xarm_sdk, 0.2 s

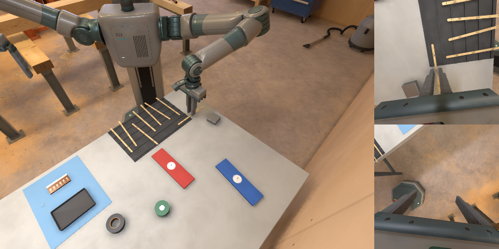R 420 -458 1088, 0 0 -100, 0 -100 0, 128. L 487 282 878, 0 -1 -100, -76 -65 0, 15. Base. Camera 1165 210 1608, -63 5 -77, 8 100 0
right.set_servo_cartesian([419.8, -457.9, 1087.8, -179.9, 0.1, 0.0])
right.set_gripper_position(850)
left.set_servo_cartesian([486.8, 282.3, 878.4, 179.9, -0.5, -49.7])
left.set_gripper_position(100)
base.move(0.0, 0.0, 0.0)

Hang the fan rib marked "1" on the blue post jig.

right.set_servo_cartesian([419.8, -458.1, 1087.7, -179.9, 0.1, 0.0])
left.set_servo_cartesian([487.2, 282.5, 867.1, 179.9, -1.0, -49.6])
